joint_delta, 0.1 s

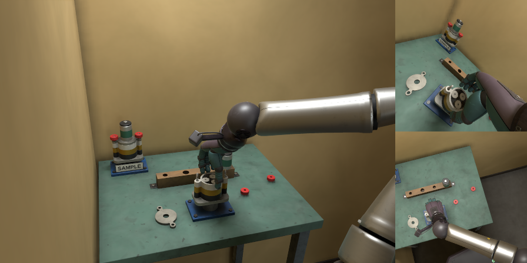R joints 74 35 104 116 -67 53 59, 482 41 111, 0 0 -100, 100 -5 0, 64, tips 15 7 124, 21 86 125, 4 86 125, -12 87 122, -27 89 109. Torso joints 553. Base. Camera -135 406 585, 80 -42 -43, -45 -89 2

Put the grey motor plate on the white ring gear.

R507501513491510511488499t500500500i500500500m500500500r500500500l499499500 B500500500
